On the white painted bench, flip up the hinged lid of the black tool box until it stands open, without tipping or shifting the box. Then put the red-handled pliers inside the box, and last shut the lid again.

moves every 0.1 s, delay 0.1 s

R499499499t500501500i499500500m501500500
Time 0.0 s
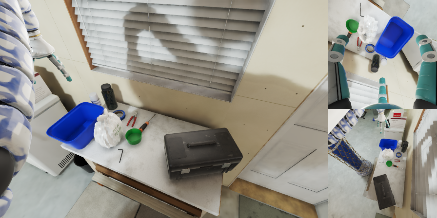C544 R379582390500600500407500537142t500418647i571541647m429541647e411519333

R506499504501502502500t500512500i490494500m510494500
R517499512503506505500
R532499521505510510500t500510499i491495499m509495499
R544500528507514513500t500507499i497498499m503498499
R551500530508516515500t500505500i496498500m504498500
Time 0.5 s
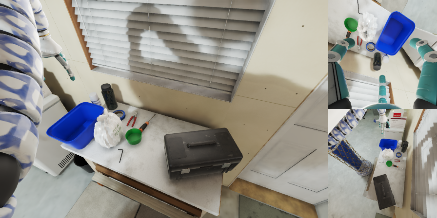C544 R386582395493600503410493544121t500431647i559534647m441534647e416521334

R554502529508517516500t500499501i495497501m505497501
R555502526508518516500t500507502i481489501m519489501
R556503523507518516500t500502500i499499500m501499500
R556505519507518516500t500508500i491495500m509495500
R556505516506518517500t500498499i508505499m492505499e558517483
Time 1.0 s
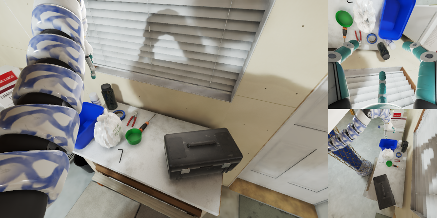C544 R408582407474595518428469562101t500438648i550528648m451528648e439532333

R558507512505519517500
R560507508504519517500i507504499m493504499
R559507504504519517500
R558508502503519517500
R558511497502519517500e551522472
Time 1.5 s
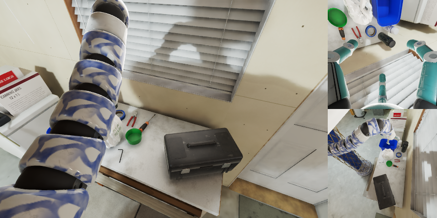C544 R433585412459585533456450575111t500436647i555532647m445532647e461542326

R559512493501519517500
R562513487500519517500
R561513483499519517500
R560514480498518517500
R560516476497518517500e537539469
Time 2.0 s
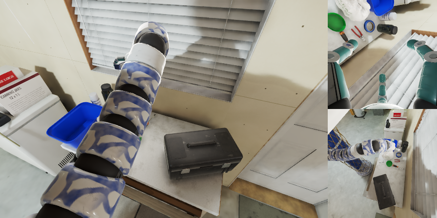C544 R458590408450574546491444582112t500436647i555532647m445532647e480555314

R560517472496518517500e536537467
R559516468496517517500e536535466
R558517464495517517500e535534465
R558519462494516517500e535533464
R557519461494516517500e534530462
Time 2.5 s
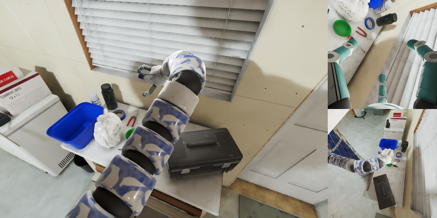C544 R483597396446564555526451583112t500436647i555532647m445532647e494571301

R556520460495516517500e534529460
R555521459495517517500e533526458
R554521459494517517500e531525459
R552522459494517517500e529524459
R551524459494517517500e526524458
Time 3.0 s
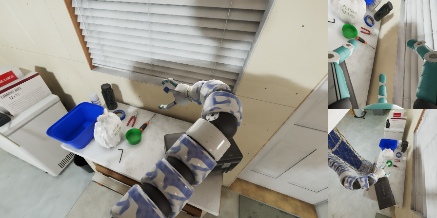C544 R507605380446555564556467576112t500436647i555532647m445532647e507583284

R548526459495518517500e522525457
R547527459495518517500e519526458
R544528459495518516500e515526459
R542529460494518516500e513526462
R539531460494519515500e508528464
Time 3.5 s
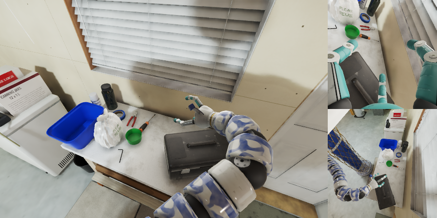C544 R528617363451547573579489560112t500436647i555532647m445532647e515594267

R536532460494519515500
R533535460495519515500
R530537460495519515500
R525540460495520514500
R521542461494520514500
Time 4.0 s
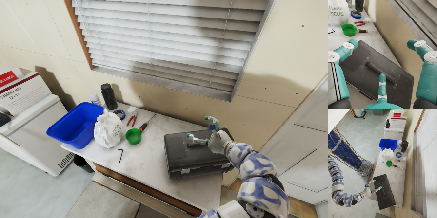C544 R543631346462543582592513536112t500436647i555532647m445532647e516607253

R517544461494520513500
R517543461494520513500
R517546461494521513500
R517545463495521513500
R514548473495519512500
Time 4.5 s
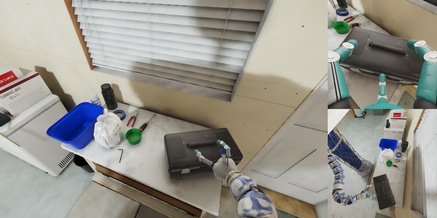C544 R552650330479545587594533506112t500436647i555532647m445532647e508624243

R511550486496515510500
R505548501497511507500
R501540512498507504500
R497526515
hold
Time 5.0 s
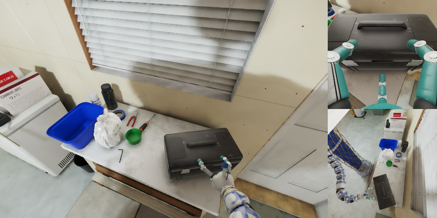C544 R556669328489546588589544488112t500436647i555532647m445532647e503634240

hold
hold
hold
R499499500
hold
R498500504
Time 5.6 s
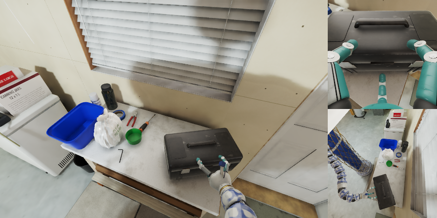C544 R556672330489547588589544487112t500436647i555532647m445532647e502635241

R497502510
R496504515500499500500
R496505518
R496503516
R496498514
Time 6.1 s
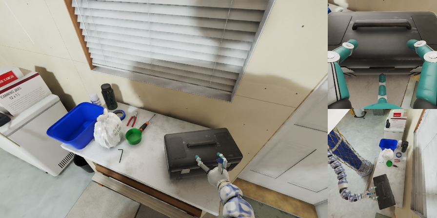C544 R555674335489547588589544488112t500436647i555532647m445532647e503634243

R496491509
R498485506
R498479504
R498472504
R497465506499500500500
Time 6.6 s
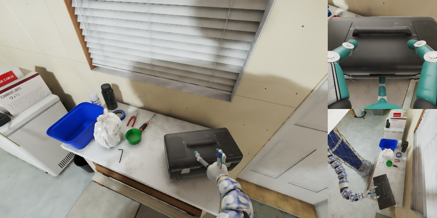C544 R555669338489547587589544488115t500436647i555532647m440534646e503632246

R497459510498500499500m507496501
R497456515496500499500m507495501
R495454521495500499500t500502500i499499500m505497502
R494455527494500498500t500505500i495497501m508496502
R493457533494500496500t500514500i483490500m519489502
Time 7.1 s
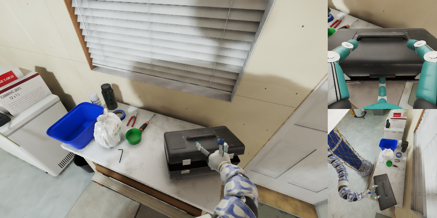C544 R554653343489552585589543485114t500437647i555532647m440535646e502626252

R491462538494501494500t500520499i474485498m530483500
R489467541494502493500t500527497i466480493m539478495
R488473544494503491500t500511499i485491498m520488498
R487477546494503489500t500487501i516510502m489506500
R487482547494504488500t500480500i528519502m480511499
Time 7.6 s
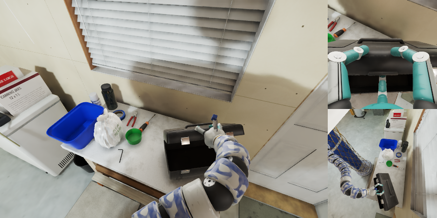C544 R551640359496560580592533480056t500459646i526514644m467519647e500615267

R487484548494505487500t500487500i520513501m483510499
R487487547494505486500t500497499i507504499m489506498
R487490547493505485500t500502500m494503499
R488494546493505486500t500505500i496497500m505497501
R489497546494506487500t500514500i484490499m521488500
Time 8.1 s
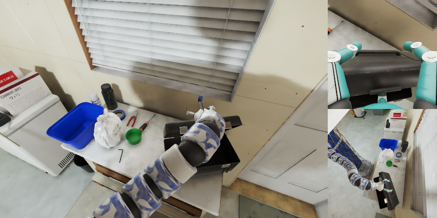C544 R547635379512567574595514472100t500445646i548528646m445531645e490610286

R489502543494505490500t500524497i471483495m535480496
R489506541494505492500t500530493i463479487m540477487
R492508538494504494500t500489501i512507501m490506501
R493509534495504495500t500478503
R495511530495503497500t500477503i529517505e502482523
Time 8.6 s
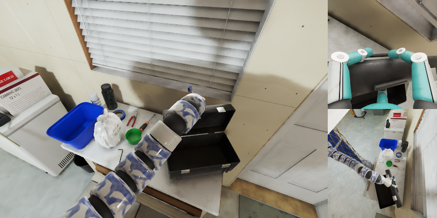C544 R544637397524571566594500466052t500461645i528516644m473516644e483605301

R494513527495502498500t500489501i512507501e505481521
R495512523496502499500t500493500i503502500e507480517
R496511519497501499500
R496510513497501500500
Rt500501500
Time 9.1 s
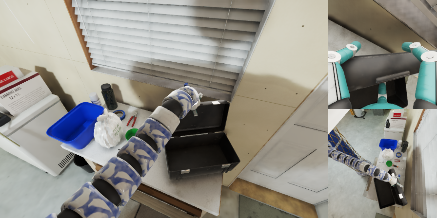C544 R543642408528574561593496463092t500442647i546526647m455526646e484597310

Rt500504500
hold
Rt500503500
Rt500502500
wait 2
R497498499
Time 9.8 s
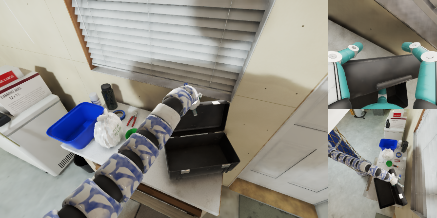C544 R543643409528575560593495463089t500447647i546526647m455526646e485595311

R496497499
hold
hold
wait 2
R499487496
R499475492
